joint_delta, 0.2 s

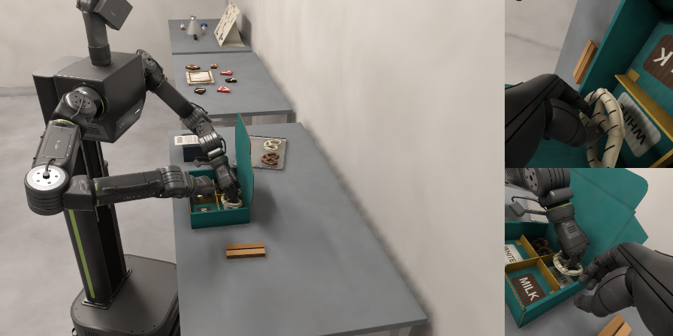R joints 54 74 -67 115 110 -41 -26, 443 -198 167, -9 32 -94, 60 77 21, 14, tips 13 26 105, 20 52 105, 6 52 105, -8 34 56, -18 33 50. L joints 37 17 -61 103 21 -66 -7, 501 -45 68, 38 16 -91, -40 91 -1, 4, tips 12 -28 105, 13 -52 105, 6 -37 56, -9 -34 51, -18 -34 45. Torso joints 799. Base. Camera 805 -1187 945, -17 82 -54, 97 22 3

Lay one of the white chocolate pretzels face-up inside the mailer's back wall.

R500500500500500500500499t500500500i500500500m500500500r500500500l500500500 L467498490457466563506496t501496499i501504499m500500500r500500500l500500500 B500500500
